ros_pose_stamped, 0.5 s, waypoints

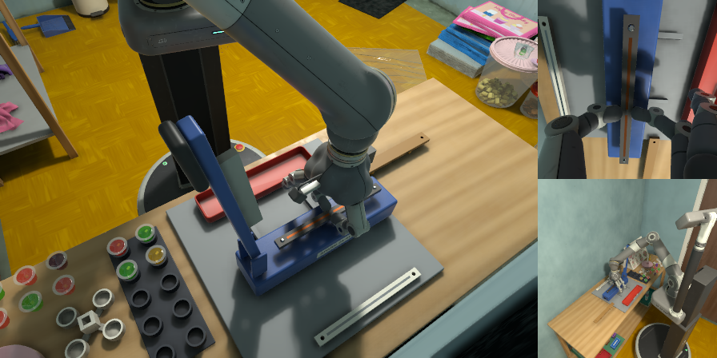R 578 207 96, 0 0 -100, -96 -27 0, 12, tips 0 -20 157, 30 106 171, 0 16 160, -30 104 172. Base. Camera 893 -7 686, -58 17 -80, 28 96 0
pose: {position: {x: 0.5777, y: 0.2066, z: 0.0955}, orientation: {x: -0.797, y: 0.603, z: -0.001, w: 0.002}}
gripper: {position: 0.0119}
thumb: {thumb_x: 0.0000, thumb_y: -0.0197, thumb_z: 0.1574}
index: {index_x: 0.0303, index_y: 0.1056, index_z: 0.1709}
middle: {middle_x: 0.0000, middle_y: 0.0155, middle_z: 0.1595}
ring: {ring_x: -0.0303, ring_y: 0.1040, ring_z: 0.1723}
base: {forward: 0.0000, left: 0.0000, turn_left: 0.000}

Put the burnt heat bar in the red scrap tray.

pose: {position: {x: 0.5648, y: 0.1957, z: 0.1231}, orientation: {x: -0.800, y: 0.600, z: -0.004, w: 0.001}}
gripper: {position: 0.0000}
thumb: {thumb_x: 0.0000, thumb_y: -0.0125, thumb_z: 0.1540}
index: {index_x: 0.0303, index_y: 0.0941, index_z: 0.1758}
middle: {middle_x: 0.0000, middle_y: 0.0034, middle_z: 0.1538}
ring: {ring_x: -0.0303, ring_y: 0.0973, ring_z: 0.1752}
base: {forward: 0.0003, left: 0.0000, turn_left: 0.000}
